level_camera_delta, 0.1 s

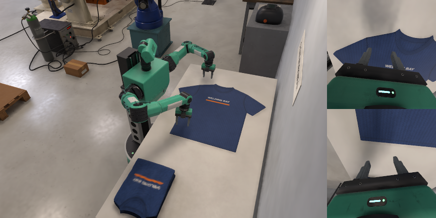R 49 1275 1190, -11 98 -17, 98 8 -16, 69. L 303 1311 1775, 0 100 0, 91 0 -40, 59. Base. Camera 1429, -5 69 73, 100 7 0

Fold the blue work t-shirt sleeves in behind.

R502523507504508496497 L500512501500500500500
